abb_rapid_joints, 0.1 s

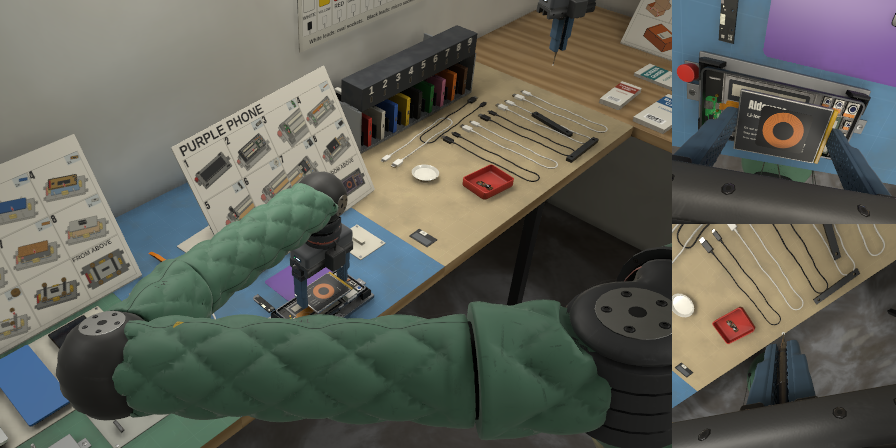R joints 124 71 -123 104 -80 87 48, 713 -527 304, 0 0 -100, -32 -95 0, 9. L joints 81 48 -99 117 77 -79 75, 662 167 56, 0 -1 -100, 7 -100 1, 89. Torso joints 735. Base. Camera -92 758 994, 59 -49 -64, -64 -77 0
T_ROB_R: MoveAbsJ [124.4,70.9,-122.7,104.3,-79.8,87.1,48.5], vmax, fine, tool0;
T_ROB_R: g_MoveTo 8.5;
T_ROB_L: MoveAbsJ [81.3,47.9,-98.7,116.9,77.2,-78.7,74.7], vmax, fine, tool0;
T_ROB_L: g_MoveTo 89.4;
Set_torso [734.9];
Set_base [0.0,0.0,0.0];

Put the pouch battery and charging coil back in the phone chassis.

T_ROB_R: MoveAbsJ [124.3,70.9,-122.7,104.2,-79.8,87.1,48.4], vmax, fine, tool0;
T_ROB_R: g_MoveTo 0.4;
T_ROB_L: MoveAbsJ [80.8,49.4,-98.8,116.6,77.0,-78.6,73.0], vmax, fine, tool0;
T_ROB_L: g_MoveTo 86.5;
